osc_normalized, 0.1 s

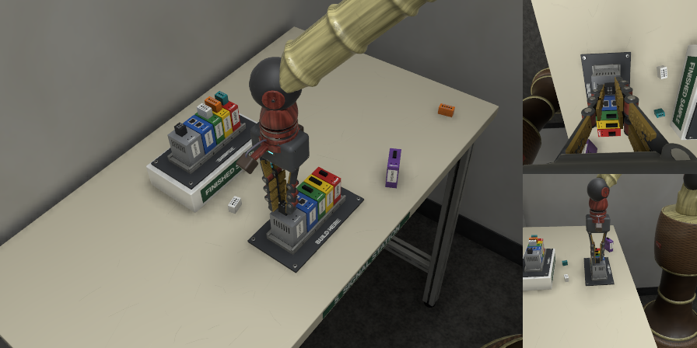R 645 264 991, 1 -1 -100, 98 -18 1, 18. Camera 245 895 1842, 40 -57 -72, -86 -50 -8

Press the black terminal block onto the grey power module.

[0.000, 0.000, 0.000, 0.000, 0.000, 0.000, 0.85]
